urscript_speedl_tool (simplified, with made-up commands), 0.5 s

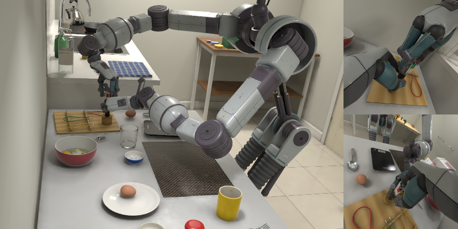R -243 648 1784, 1 100 -1, 84 -1 -54, 29, tips 22 24 153, 22 92 155, 9 54 93. L -240 714 1777, -44 57 69, 85 0 53, 8, tips 22 -37 153, 25 -74 155, 9 -56 78. Base. Camera 808, 4 37 93, 99 -11 0

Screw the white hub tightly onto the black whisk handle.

right: speedl(in_tool([0.000, 0.000, 0.000, 0.00, 0.00, 0.00]), a=5)
right: rq_move(208)
right: set_thumb([0.000, 0.011, 0.000])
right: set_index([0.002, -0.009, 0.000])
right: set_middle([0.000, 0.000, 0.000])
left: speedl(in_tool([0.000, 0.000, 0.000, 0.00, 0.00, 0.00]), a=5)
left: rq_move(255)
left: set_thumb([0.000, 0.000, 0.000])
left: set_index([0.000, 0.000, 0.000])
left: set_middle([0.000, 0.000, 0.000])
set_base([0.000, 0.000, 0.000])
